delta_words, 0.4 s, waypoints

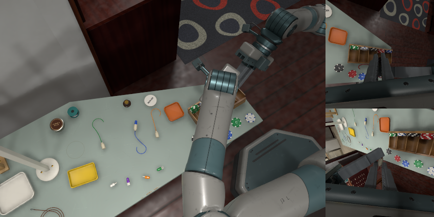R 211 817 374, -51 66 -55, 72 68 14, 13. L 182 828 397, 16 90 41, 60 -42 69, 9. Camera 1007, 0 93 36, 100 0 0

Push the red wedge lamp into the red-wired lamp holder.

R left 4 down 3 away 6 tipaway 1 cw 1 close 13 L down 2 away 2 cw 2 tipright 1 close 8
